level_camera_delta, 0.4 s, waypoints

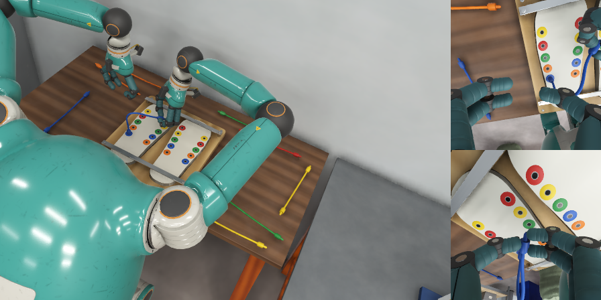R -59 899 845, -29 95 -10, 45 4 -89, 6, tips 0 -14 129, 12 9 131, -12 8 130. L -183 833 882, -1 100 0, 75 1 -66, 32, tips 0 25 130, 12 -24 131, -12 -24 131. Base. Camera 1752, 12 76 64, 99 -15 0

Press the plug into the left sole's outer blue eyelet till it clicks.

R500499500501498500505t500497500i500503500m500503500 L500500500500500500510t500505500i500495500m500495500 B500500500
